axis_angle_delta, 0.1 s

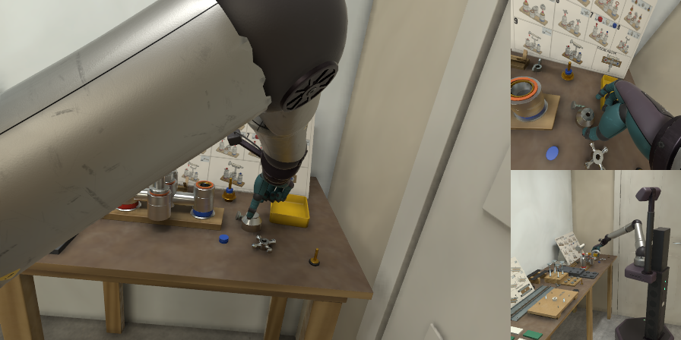R 672 -134 62, 5 26 -96, 100 -4 4, 46, tips 15 5 124, 15 89 126, 6 43 74, -10 40 66, -21 39 59. Base. Camera 35 -284 407, 90 23 -36, 29 -95 12

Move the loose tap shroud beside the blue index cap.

position: 0.0 0.3 -1.7; rotation: 0.19 0.34 -0.92 0.2; gripper: 4.3; thumb: 0.0 0.1 0.0; index: 0.0 0.1 0.0; middle: 0.0 0.1 0.0; ring: 0.0 0.0 0.0; little: 0.0 0.0 0.0
